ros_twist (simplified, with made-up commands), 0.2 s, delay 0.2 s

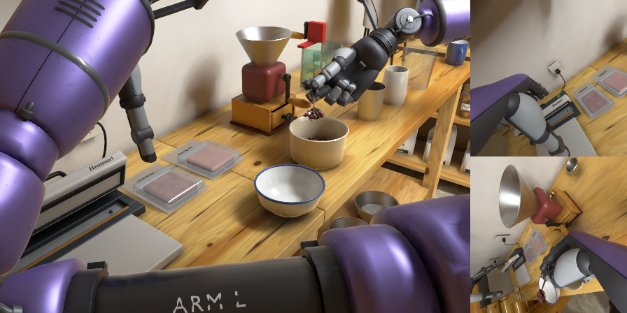R 623 -220 199, -3 100 -1, 60 1 -80, 0, tips 26 72 217, 41 88 218, 11 88 218, -18 75 98, -39 73 89. L 736 333 248, 0 0 -100, -100 0 0, 168, tips 26 19 216, 37 -182 218, 7 -183 219, -22 -184 213, -49 -181 180. Camera 86 727 613, 57 -65 -50, -77 -64 -3

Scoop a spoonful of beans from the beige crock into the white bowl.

right_twist: {linear: {x: -0.021, y: 0.135, z: -0.003}, angular: {x: -0.15, y: -0.01, z: 0.01}}
right_gripper: {position: 0.000}
right_thumb: {thumb_x: 0.000, thumb_y: 0.000, thumb_z: 0.000}
right_index: {index_x: 0.000, index_y: 0.000, index_z: 0.000}
right_middle: {middle_x: 0.000, middle_y: 0.000, middle_z: 0.000}
right_ring: {ring_x: 0.000, ring_y: 0.000, ring_z: 0.000}
right_little: {little_x: 0.000, little_y: 0.000, little_z: 0.000}
left_twist: {linear: {x: 0.000, y: 0.000, z: 0.000}, angular: {x: 0.00, y: 0.00, z: 0.00}}
left_gripper: {position: 0.168}
left_thumb: {thumb_x: 0.000, thumb_y: 0.000, thumb_z: 0.000}
left_index: {index_x: 0.000, index_y: 0.000, index_z: 0.000}
left_middle: {middle_x: 0.000, middle_y: 0.000, middle_z: 0.000}
left_ring: {ring_x: 0.000, ring_y: 0.000, ring_z: 0.000}
left_little: {little_x: 0.000, little_y: 0.000, little_z: 0.000}
